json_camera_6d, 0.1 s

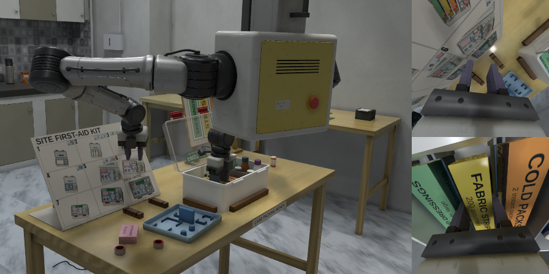R 48 167 1571, -4 97 23, 61 -16 78, 45. L -246 61 1482, -2 84 55, 100 4 -2, 30. Base. Camera 588, 3 -97 -23
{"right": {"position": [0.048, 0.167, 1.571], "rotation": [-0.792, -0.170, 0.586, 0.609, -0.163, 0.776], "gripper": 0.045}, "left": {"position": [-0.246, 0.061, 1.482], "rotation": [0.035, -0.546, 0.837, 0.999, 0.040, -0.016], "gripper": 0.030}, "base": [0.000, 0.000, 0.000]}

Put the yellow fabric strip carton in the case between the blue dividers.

{"right": {"position": [0.047, 0.166, 1.573], "rotation": [-0.792, -0.169, 0.587, 0.610, -0.163, 0.776], "gripper": 0.038}, "left": {"position": [-0.246, 0.060, 1.482], "rotation": [0.035, -0.547, 0.837, 0.999, 0.040, -0.016], "gripper": 0.030}, "base": [0.000, 0.000, 0.000]}
